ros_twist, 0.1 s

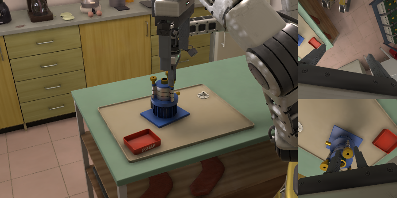R 505 -291 190, 0 0 -100, -13 99 0, 34. L 321 244 530, 0 0 -100, 0 100 0, 110. Base. Camera 110 899 804, 34 -81 -49, -93 -37 -3

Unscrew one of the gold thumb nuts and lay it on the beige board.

right_twist: {linear: {x: 0.000, y: 0.000, z: 0.000}, angular: {x: 0.00, y: 0.00, z: -2.11}}
right_gripper: {position: 0.034}
left_twist: {linear: {x: 0.000, y: 0.000, z: 0.000}, angular: {x: 0.00, y: 0.00, z: 0.00}}
left_gripper: {position: 0.110}
cmd_vel: {linear: {x: 0.000, y: 0.000}, angular: {z: 0.00}}
